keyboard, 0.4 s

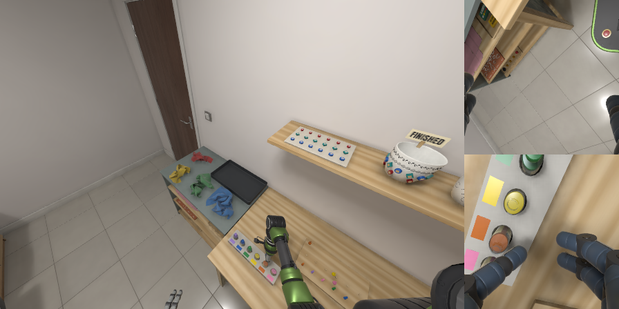R 193 960 310, 0 99 13, 20 -13 97, 29, tips 0 -23 145, 12 23 147, -12 22 146. L -217 833 43, 3 88 48, -4 48 -88, 126, tips 0 75 145, 12 -74 147, -12 -74 147. Base. Camera 1845, 0 65 76, 100 0 0

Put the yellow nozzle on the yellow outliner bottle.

R> d93 f8 s22 k4 q32 l2 L> s1
